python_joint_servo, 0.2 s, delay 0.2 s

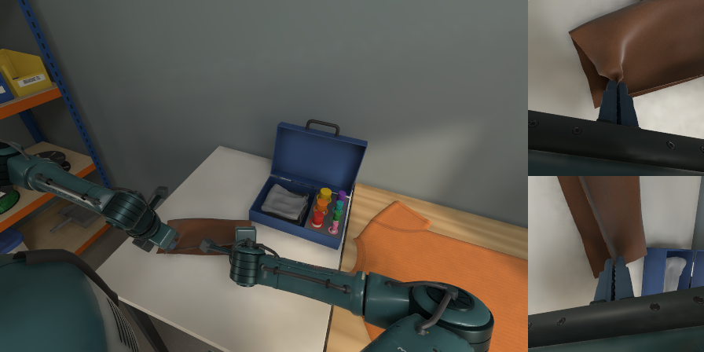R joints 78 42 -108 125 20 -57 -5, 448 -64 28, 63 34 -70, 66 25 71, 2. L joints 76 42 -98 129 51 -82 84, 381 114 23, 35 -4 -94, -13 -99 -1, 2. Torso joints 363. Base. Camera 78 -235 605, 73 24 -64, 35 -93 5
right.servo_j([1.355, 0.729, -1.878, 2.178, 0.353, -1.002, -0.090])
right.gripper.move(0.002)
left.servo_j([1.325, 0.726, -1.703, 2.258, 0.882, -1.426, 1.474])
left.gripper.move(0.002)
torso.move(0.363)
base.move(0.000, 0.000, 0.000)

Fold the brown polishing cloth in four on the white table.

right.servo_j([1.354, 0.729, -1.877, 2.178, 0.351, -1.003, -0.089])
right.gripper.move(0.000)
left.servo_j([1.321, 0.724, -1.706, 2.254, 0.876, -1.424, 1.474])
left.gripper.move(0.004)
